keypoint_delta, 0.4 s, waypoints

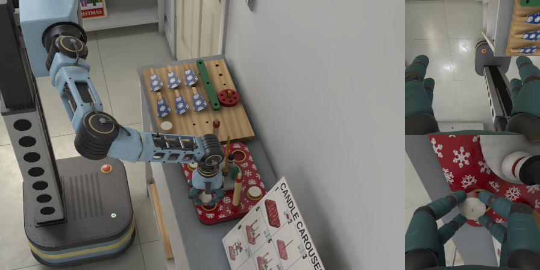R 61 1414 975, -1 100 2, 100 1 2, 14, tips 19 -15 131, 19 15 131, -19 16 131, -19 -16 130. L -111 1156 1722, 0 100 0, 23 0 -97, 112, tips 19 66 131, 19 -66 131, -19 -66 131, -19 66 131. Base. Camera 1475, 3 76 65, 100 -4 0

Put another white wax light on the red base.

R511501496515501499487500499t500505498i500491497m500492497r500509497 L499500500500499500500500500 B500500500
